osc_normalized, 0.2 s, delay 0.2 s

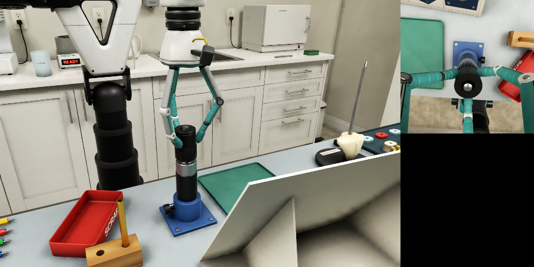R 433 89 193, 0 0 -100, -42 -91 0, 34, tips 0 -22 198, 22 11 199, -19 13 198. Base. Camera 926 -98 432, -84 37 -40, 40 91 0

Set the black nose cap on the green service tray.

[0.000, 0.000, 0.000, 0.000, 0.000, 0.000, 0.78, 0.000, 0.000, 0.000, 0.000, 0.000, 0.000, 0.000, 0.000, 0.000, 0.000, 0.000, 0.000]
